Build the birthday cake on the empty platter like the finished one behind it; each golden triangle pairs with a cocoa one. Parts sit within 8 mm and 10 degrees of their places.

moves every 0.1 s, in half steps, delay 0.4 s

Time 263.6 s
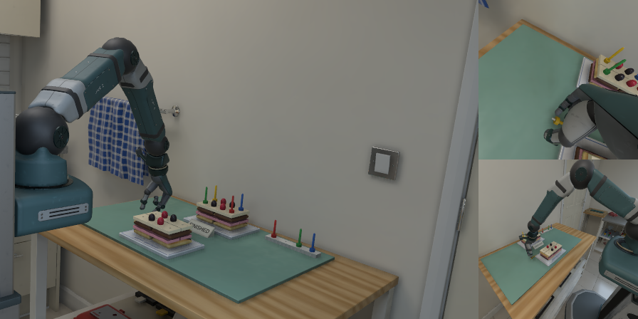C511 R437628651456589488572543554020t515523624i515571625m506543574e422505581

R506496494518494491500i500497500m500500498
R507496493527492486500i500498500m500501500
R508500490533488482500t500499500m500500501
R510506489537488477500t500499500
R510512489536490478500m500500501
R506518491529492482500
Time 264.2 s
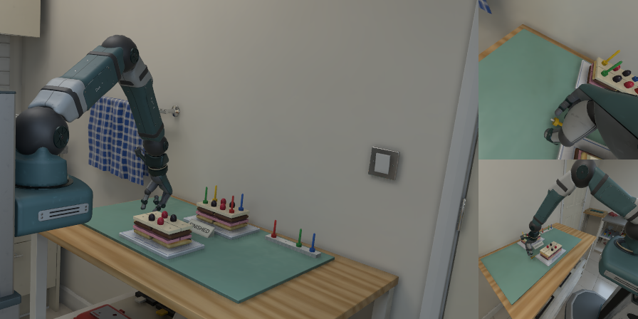C511 R438628650458591493572538558017t515525624i515570625m506543573e422503580

R504524495519494488500
R503518498509498495500
R502506499503500498500
hold
hold
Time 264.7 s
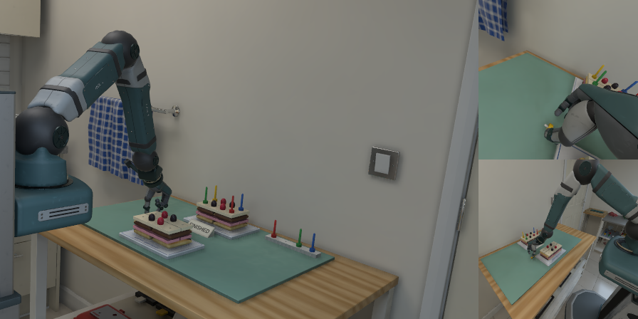C511 R441631649476595520569503572017t515524624i515569625m506543574e423502580

R501512502
R501522502
R500524500
R500520500
R500514500
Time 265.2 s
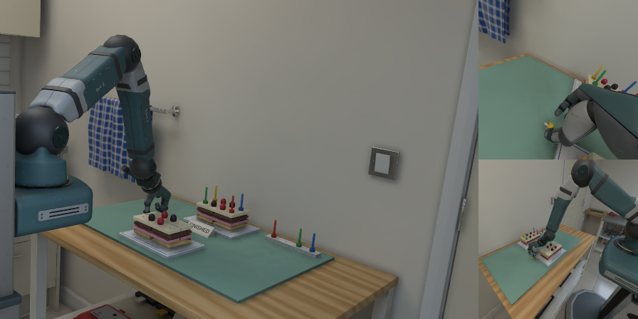C511 R441632649477595523569499572017t515524624i515569625m506543574e423504581

R500510500
hold
hold
Rt500505500i500496500
hold
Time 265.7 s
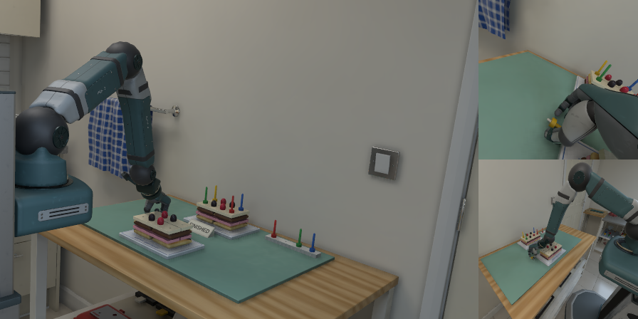C511 R441638649477595523569500572017t515524624i515569625m506543574e424507582

Rt500506500i500495500
Rt500505500i500495500
Rt500506500i500495500
Rt500506500i500495500
Rt500506499i501495500
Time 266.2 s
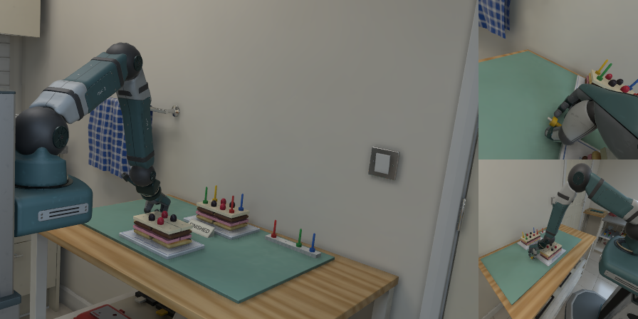C511 R441638649477595522569500572013t515527625i515566625m506543574e424508583

Rt500503499i500499500
Rt500506498i501496498m500500498
Rm500500497
Rt500506499i501495499m500500497
Rm500500497
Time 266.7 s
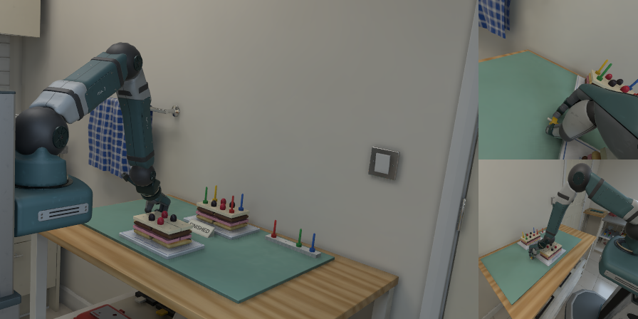C511 R441638649477595522569500572006t516532625i516561626m506543574e424508583

hold
hold
Rm500500498
hold
R494496506500498500500
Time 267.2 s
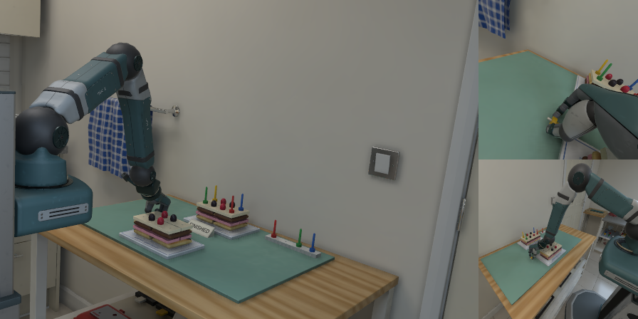C511 R441638649477595523569500572005t516532625i516561626m506544570e424508583

R488492515500496500500
R479494523500494500500
R474498526501494502500
R473500528506500506500
R474500526511508510500
R476500522517516516500
R479502520520520521500
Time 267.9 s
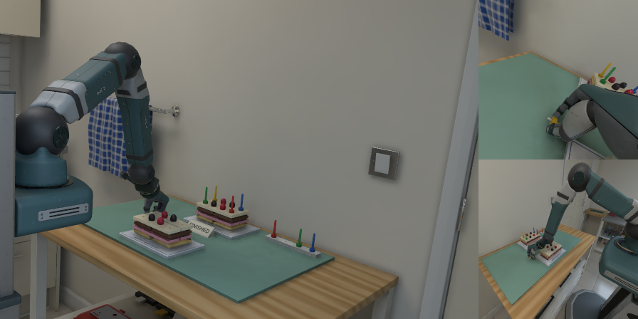C511 R438637652476595522567500574005t515532625i516561626m506544568e422508584

R480504517523520521500
R480504517524520520500
R479504515526518519500
R480506517528516518500
R478508518527512517500
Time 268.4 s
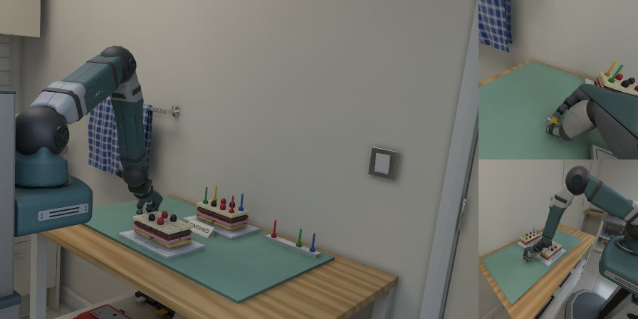C511 R432637658469589535574500567005t515532625i516561626m506544568e419511586

R479508520524510516500
R482508516519506512500
R486506511514504508500
R491504508508502505500
hold
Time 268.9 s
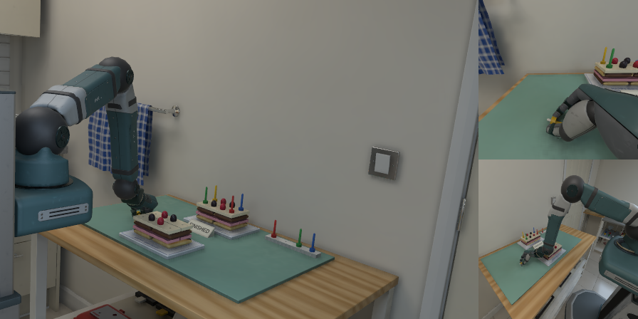C511 R426638664462571559584499555005t515532625i516561626m506544568e417519590

hold
hold
R500488500
R501474497498498497500
R509464488496492482500t501505498i500495498
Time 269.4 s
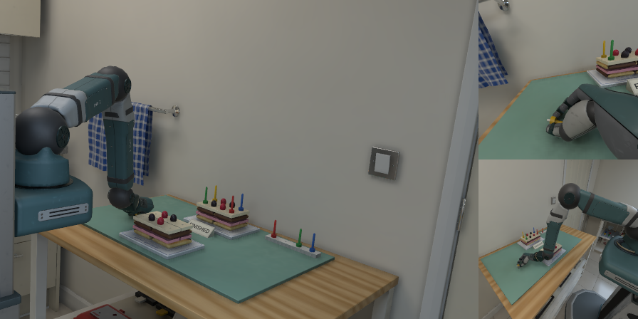C511 R423639667459562567586500552005t515533625i516561626m506544568e415524592

R515462474492484467500
R517466466487478456500
R519470462486474450500
R519472462485474448500
R516474462483474449500
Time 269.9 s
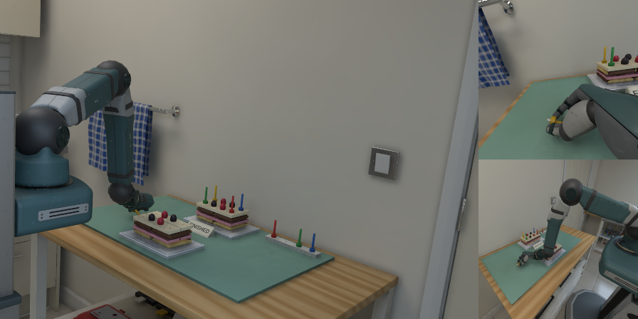C511 R423634666461565565584496554005t515533625i516561626m506544568e416519591

R516476462483472449500
R518476461483472449500
R518478461483472449500
R515480460483472449500
R515480460481470450500
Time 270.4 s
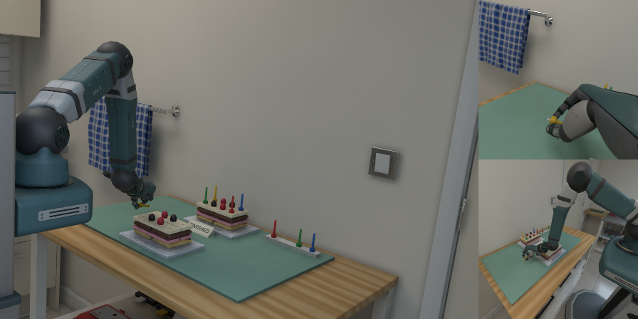C511 R430626654485587547558469576005t516532624i515561625m506544568e418504583

R518480461481470450500
R518480461481470450500
R517482459481470450500
R519484458481470450500
R519486458482472452500
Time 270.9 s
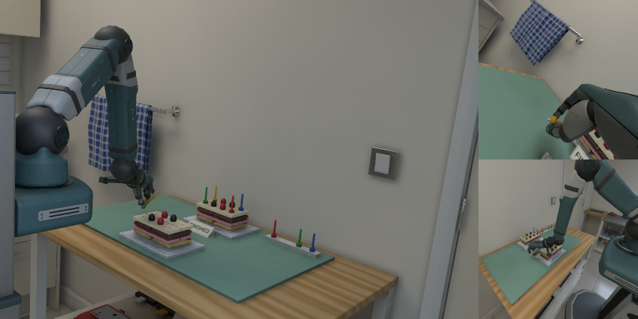C511 R435621644515593534522463590005t516532624i515561625m506544568e418497577

R519486458481472453500
R520488460481472453500
R517498466483476461500
R512510474488482472500
R508516486493492485500
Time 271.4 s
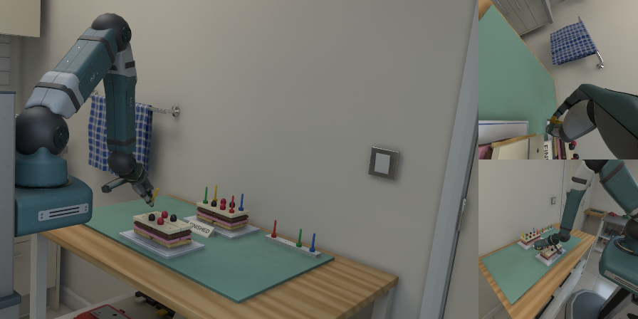C511 R442615632551581528478481596005t516532624i515561625m506544568e418489570

R504518495
hold
R502504499500500500500
R500500500
hold
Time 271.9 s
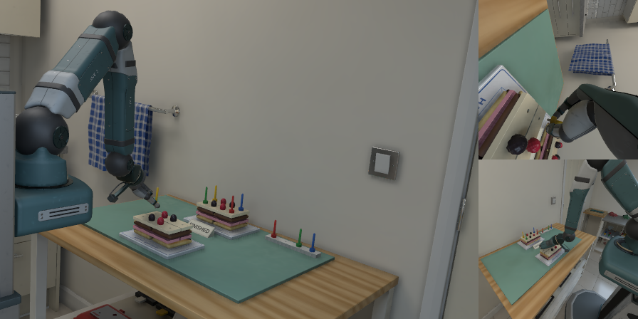C511 R445616625567568529460499592005t516532624i515561625m506544568e419490570

R500500500
R502502499
R503504501
R501508502
R500510500
R500510500
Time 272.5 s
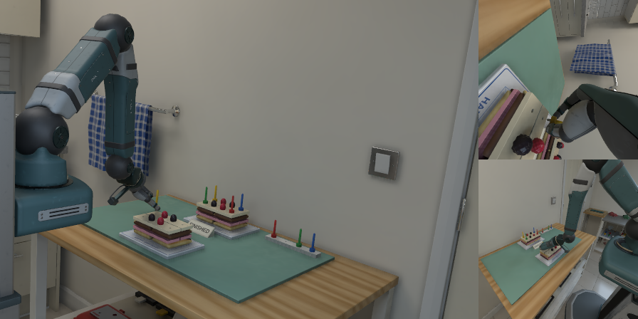C511 R446617625567568529460500592005t516532624i515561625m506544568e420491572

R500510500
R500508500
R500506500t500505499i501495499
R500504500
R502504499
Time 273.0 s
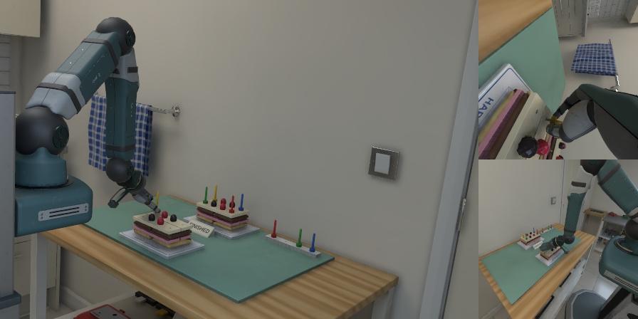C511 R446620625567568529460500592005t516532624i515561625m506544568e421493573

hold
R500502500
hold
hold
R500500500
